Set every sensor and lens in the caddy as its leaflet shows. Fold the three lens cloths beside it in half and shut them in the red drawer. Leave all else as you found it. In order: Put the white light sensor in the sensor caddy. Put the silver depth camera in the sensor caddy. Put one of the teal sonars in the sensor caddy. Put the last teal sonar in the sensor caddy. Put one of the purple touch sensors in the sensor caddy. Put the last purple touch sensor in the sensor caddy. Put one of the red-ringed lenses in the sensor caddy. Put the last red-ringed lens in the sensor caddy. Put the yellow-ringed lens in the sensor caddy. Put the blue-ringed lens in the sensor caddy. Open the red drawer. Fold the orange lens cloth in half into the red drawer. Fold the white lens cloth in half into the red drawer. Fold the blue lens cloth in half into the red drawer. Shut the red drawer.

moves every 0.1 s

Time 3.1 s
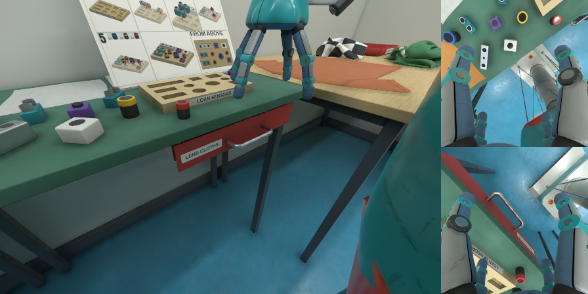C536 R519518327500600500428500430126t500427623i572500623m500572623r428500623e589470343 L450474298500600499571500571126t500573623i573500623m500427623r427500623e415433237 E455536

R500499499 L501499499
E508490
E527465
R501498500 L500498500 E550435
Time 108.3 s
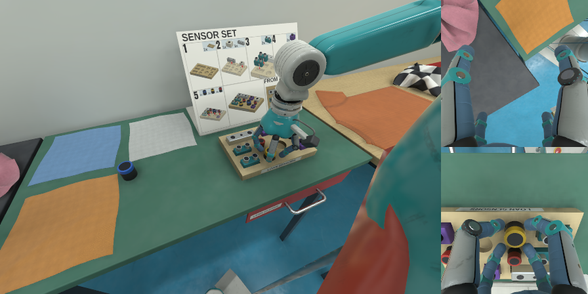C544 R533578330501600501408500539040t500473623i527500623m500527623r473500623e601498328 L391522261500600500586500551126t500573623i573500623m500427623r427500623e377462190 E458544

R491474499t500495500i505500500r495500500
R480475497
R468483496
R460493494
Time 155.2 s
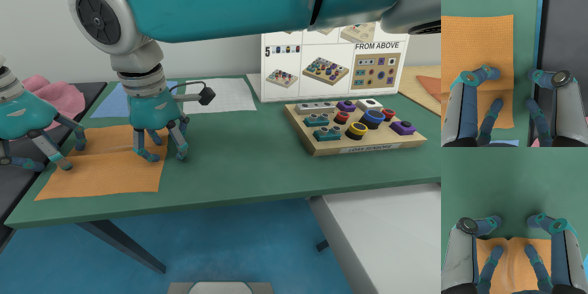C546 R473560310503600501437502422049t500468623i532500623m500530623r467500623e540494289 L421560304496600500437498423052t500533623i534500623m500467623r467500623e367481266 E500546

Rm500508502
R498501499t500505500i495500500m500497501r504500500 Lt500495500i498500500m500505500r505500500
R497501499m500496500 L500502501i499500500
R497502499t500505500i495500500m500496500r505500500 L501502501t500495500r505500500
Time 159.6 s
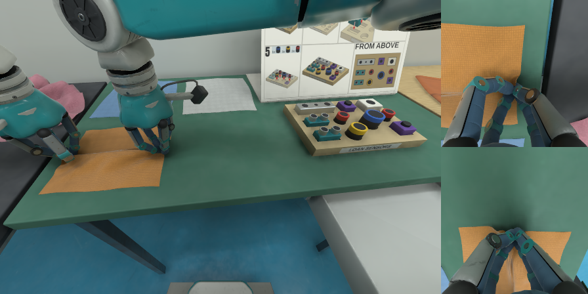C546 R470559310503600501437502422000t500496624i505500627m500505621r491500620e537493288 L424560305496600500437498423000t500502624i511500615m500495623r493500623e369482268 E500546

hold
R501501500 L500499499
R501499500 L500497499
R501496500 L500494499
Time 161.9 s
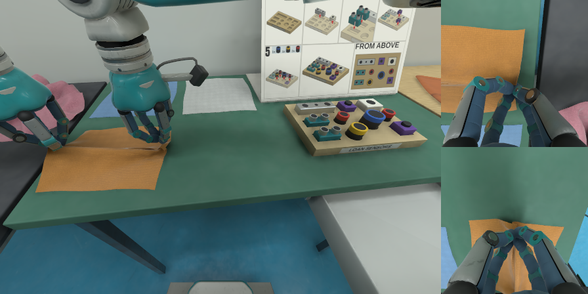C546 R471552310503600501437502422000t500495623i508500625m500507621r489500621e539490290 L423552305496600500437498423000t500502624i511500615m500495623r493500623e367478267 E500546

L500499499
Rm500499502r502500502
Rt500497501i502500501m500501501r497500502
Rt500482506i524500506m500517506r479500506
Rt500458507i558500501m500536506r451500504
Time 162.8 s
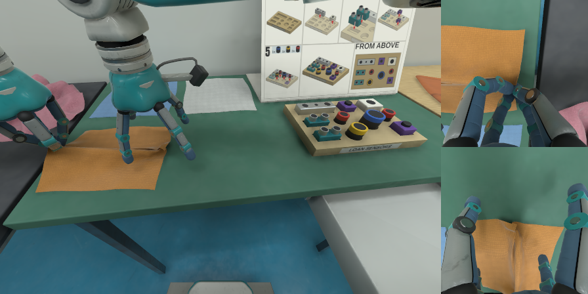C546 R471552310503600501437502422121t500432625i588500615m500566626r410500613e539490290 L423552304496600500437498423000t500502624i511500615m500495623r493500623e367478267 E500546

Ri511500492r492500493
Rt500496498r495500496
Rt500509500m500494499
R500499499500499500500t500514501m500489500
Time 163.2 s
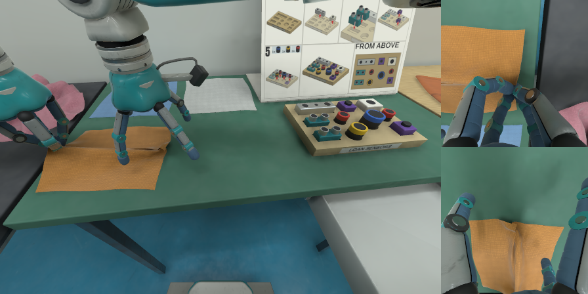C546 R471552310503600501437502422126t500428623i596500609m500570624r404500608e539490290 L423552304496600500437498423000t500502624i511500615m500495623r493500623e367478267 E500546

R500499499500497500500t500513500m500489500
R499498499501495501500t500509500m500490500
R499498499501494501500t500506500m500490500
R499499499500493501500t500505500m500489500 L500499499
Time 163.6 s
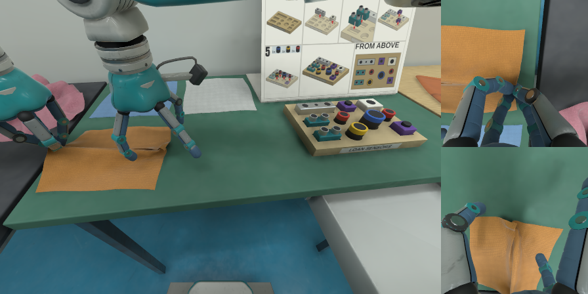C546 R471552310502600502442502418100t500443623i596500609m500556624r404500608e539490290 L423552304496600500437498423000t500502624i511500615m500495623r493500623e367478267 E500546

R499499499500493501500t500505500m500490500 L500500499
R499499499500493501500t500506500m500489500
R499498499500493501500t500507500m500489500
R499498499500493501500t500508500m500489500 L500499500
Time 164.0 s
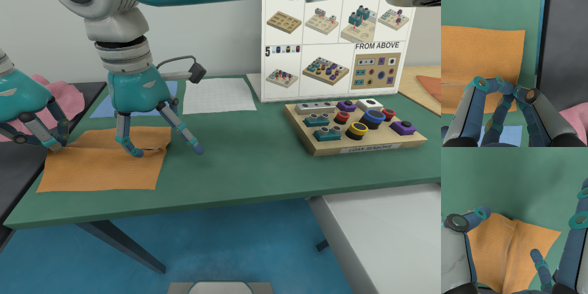C546 R470552310500600501452501412077t500452623i596500608m500542624r404500608e539490290 L423553304496600500437498423000t500502624i511500615m500495623r493500623e367478267 E500546

R499499499501493501500t500508500m500488500
R499499499501493501500t500507500m500487500
R499499499500493501500t500510500m500494500 L500499499
R499499499500493501500t500512500m500494500
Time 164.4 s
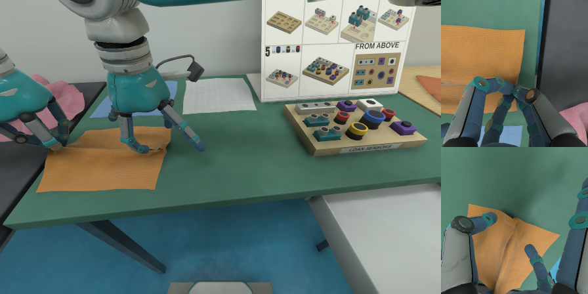C546 R469552310498600502462501407055t500463624i596500608m500530624r404500608e540490291 L423553305496600500437498423000t500502624i511500615m500495623r493500623e367478267 E500546

R499499499500493501500t500512499m500496499 L500500499
R499498499500493501500t500503499i499500500m500491498r501500501
R498498499500493501500t500509497i497500502m500483494r504500503
R498499499500493501500t500502500i501500500m500498500r501500500
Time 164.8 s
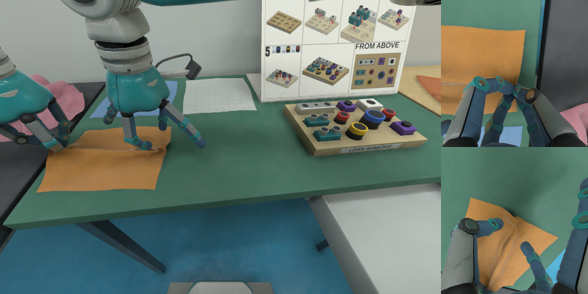C546 R469552310497600501472500404032t500473622i594500610m500519621r406500610e540490291 L423553304496600500437498423000t500502624i511500615m500495623r493500623e367478267 E500546

R498499499500493501500t500508499i499500501m500494498r502500501
R499499499500493501500t500499502i502500499m500509503r497500498 L500499499
R499499499500493501500t500499501 L500500499
R499499499500493501500m500507502
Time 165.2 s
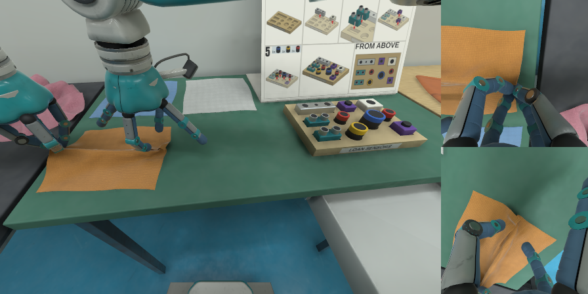C546 R468552309495600501483500402037t500474623i597500608m500525623r403500608e540490291 L423553304496600500437498423000t500502624i511500615m500495623r493500623e367479267 E500546

R499499499500493501500
R498500499500493501500 L500499500
R498500499500493501500
R498500499500493501500
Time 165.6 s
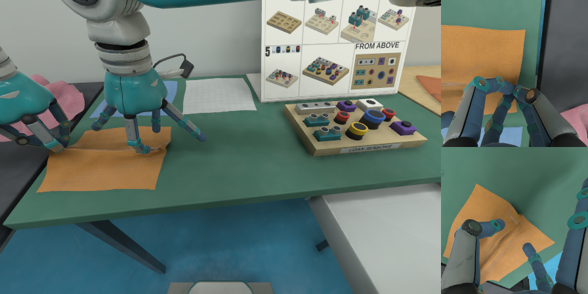C546 R467552309494600500492499400039t500474623i597500608m500526623r403500608e540490291 L423554305496600500437498423000t500502624i511500615m500495623r493500623e367479267 E500546

R498502499500493500500 L500499499
R497504498500493500500
R497507498500494500500 L500500499
R498511499501495500500
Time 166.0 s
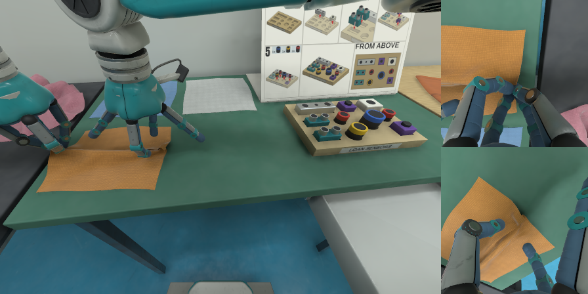C546 R466555309494600499503499400039t500474623i596500608m500526623r403500608e539491290 L423554304496600500437498423000t500502624i511500615m500495623r493500623e367479267 E500546

R499511500
R500508500500499500500
R500504499
hold
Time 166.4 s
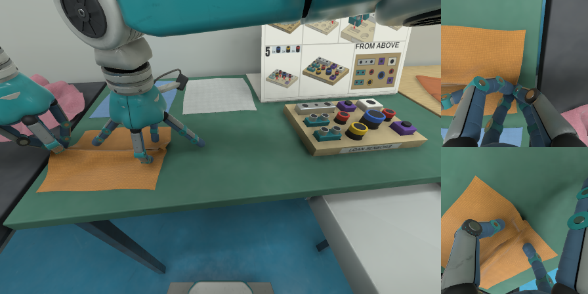C546 R466559309494600499505499400039t500474623i596500608m500526623r403500608e538493288 L423554304496600500437498423000t500502624i511500615m500495623r493500623e367479267 E500546

hold
hold
R500500500
R500501500
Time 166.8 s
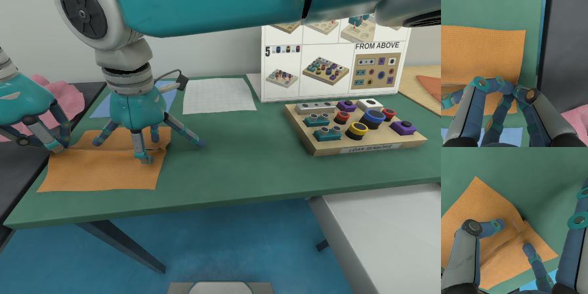C546 R466559309494600499505500400039t500474623i596500608m500526623r403500608e538493288 L423554304496600500437498423000t500502624i511500615m500495623r493500623e367479267 E500546

R500501499
R500501499
R500501499
R500501499
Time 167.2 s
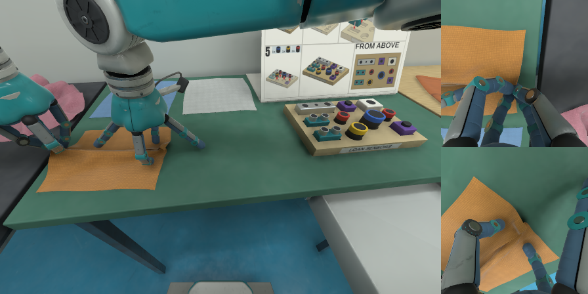C546 R466560309493600499505500400039t500474623i596500608m500526623r403500608e538493288 L423554304496600500437498423000t500502624i511500615m500495623r493500623e368479267 E500546

hold
hold
Rt500505500m500495500
hold
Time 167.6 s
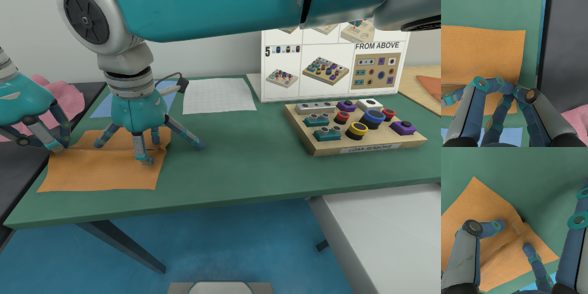C546 R466560309493600499505499400036t500475623i596500608m500525623r403500608e537493288 L423554305496600500437498423000t500502624i511500615m500495623r493500623e367479267 E500546

Rt500505500
Rt500505500m500494500
Rt500505500
Rt500505500m500499500
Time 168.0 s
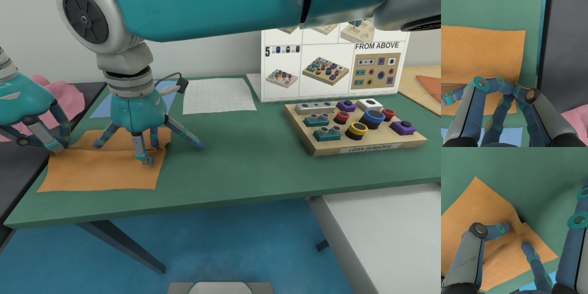C546 R466560309493600499505499400028t500482623i596500608m500523624r403500608e537493288 L423554305496600500437498423000t500502624i511500615m500495623r493500623e367479267 E500546

Rt500505500
Rt500505500
Rt500505500
Rt500505500
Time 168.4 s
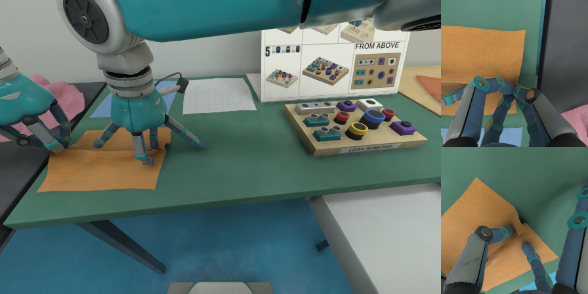C546 R466560309493600499505499400023t500488623i596500608m500524624r403500608e537493288 L423554305496600500437498423000t500502624i511500615m500495623r493500623e367479267 E500546

Rt500505500
Rt500505500
Rt500506500
Rt500506499
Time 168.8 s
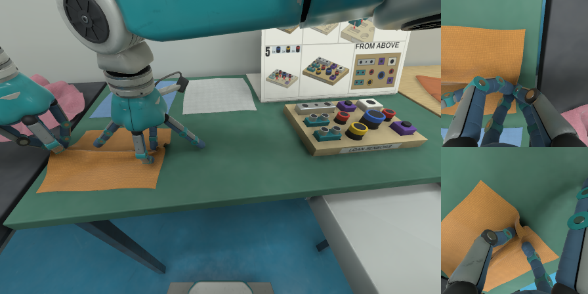C546 R466560309493600499505500400018t500493624i596500608m500524624r403500608e537493288 L423554304496600500437498423000t500502624i511500615m500495623r493500623e367479267 E500546

Rt500505497m500492497
Rt500514491i498500502m500479490r503500502
Rt500520485i495500504m500469481r505500504
Rt500518485i493500505m500472481r505500504
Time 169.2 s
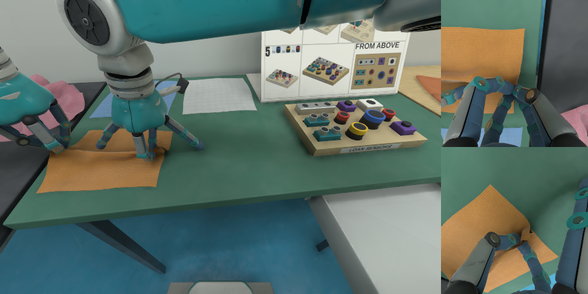C546 R466560309493600499505500400000t500501619i593500611m500514620r407500611e537493288 L423554304496600500437498423000t500502624i511500615m500495623r493500623e368479267 E500546

Rt500516487i495500504m500475483r505500504
Ri495500504r505500504
Ri494500504r505500504
Rr506500504
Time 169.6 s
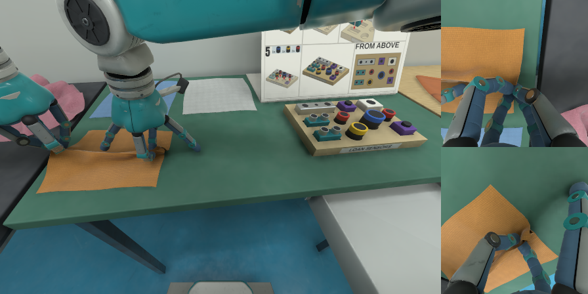C546 R466560309493600499505500400000t500501619i586500616m500514620r412500616e537493288 L423554304496600500437498423000t500502624i511500615m500495623r493500623e367479267 E500546

Ri494500504r506500504
Ri494500503r505500503
Ri494500503r505500503
hold
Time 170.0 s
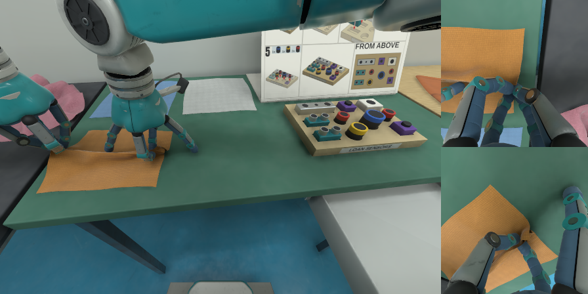C546 R466560309494600499505500400000t500501619i582500619m500514620r418500619e537493288 L423554304496600500437498423000t500502624i511500615m500495623r493500623e367479267 E500546

Ri495500503
Ri494500503r502500501
Ri495500502
Ri496500502
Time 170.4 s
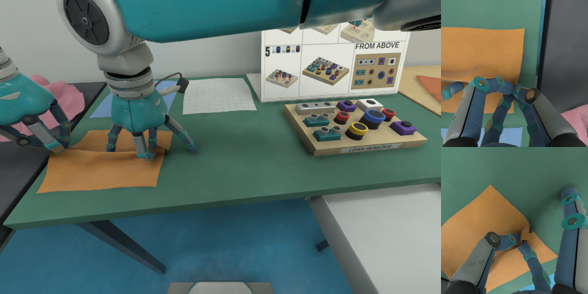C546 R466560309494600499505500400000t500501619i579500620m500514620r421500621e537493288 L423554304496600500437498423000t500502624i511500615m500495623r493500623e367479267 E500546

Ri496500502r501500500
hold
Rr502500501
Rr503500501
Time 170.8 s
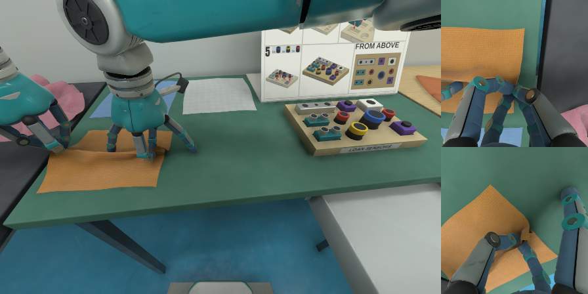C546 R466560309494600499505500400000t500501619i580500620m500514620r422500621e537493288 L423554304496600500437498423000t500502624i511500615m500495623r493500623e367479267 E500546

hold
hold
R500498499 L500498500
R500496500 L500496500
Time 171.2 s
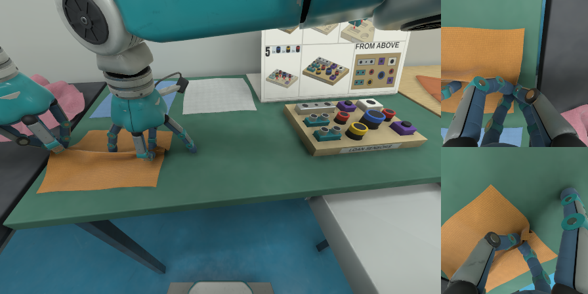C546 R466560309494600499505500400000t500501619i579500620m500514620r425500622e537493288 L423554305496600500437498423000t500502624i511500615m500495623r493500623e368479267 E500546

R500493500i496500502e502494503 L500494499
R500490500 L500492499
R501487501 L500490499
R501486501 L500488499
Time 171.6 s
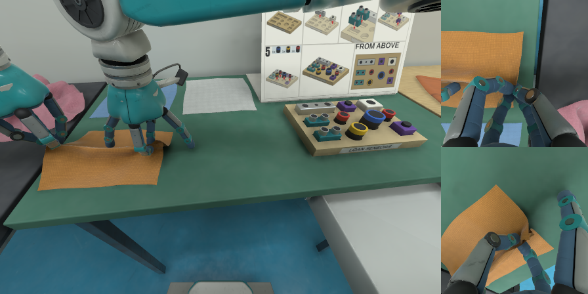C546 R466556310493600499505500400000t500501619i576500622m500514620r425500622e538491289 L423550305496600500437498423000t500502624i511500615m500495623r493500623e367477267 E500546

R500485501 L500488499
R500485500 L500489499
R500485500 L500489499
R500485501 L500488500
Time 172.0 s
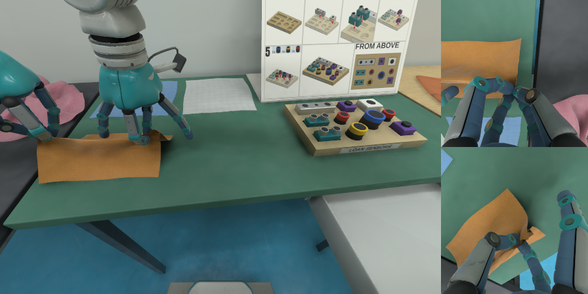C546 R466550310493600499505500400000t500501619i576500622m500514620r425500622e539488291 L423546304496600500437498423000t500502624i511500615m500495623r493500623e367475267 E500546

R500485501 L500488500
R500485500 L500488499
R500485500 L500488499
R500485500 L500488499
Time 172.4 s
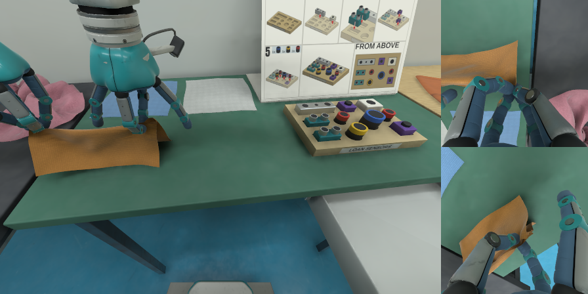C546 R466544310493600499505500400000t500501619i576500622m500514620r425500622e539485292 L423541305496600500437498423000t500502624i511500615m500495623r493500623e366472267 E500546

R500485500 L500488500
R500485500 L500489499
R501485500 L500489499
R500486500 L500489499
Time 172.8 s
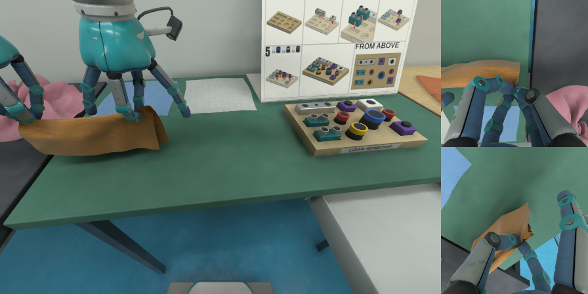C546 R466538311493600499505500400000t500501619i576500622m500514620r425500622e540482293 L423537305496600500437498423000t500502624i511500615m500495623r493500623e366470266 E500546

R500487500 L500489499
R500488500 L500490500
R500491500 L500493500
R500494500 L500496499
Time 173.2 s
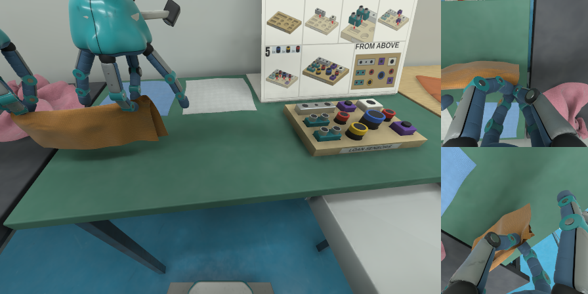C546 R466534311493600499505499400000t500501619i576500622m500514620r425500622e540480294 L423534305496600500437498423000t500502624i511500615m500495623r493500623e365468266 E500546

hold
L500498499
hold
hold
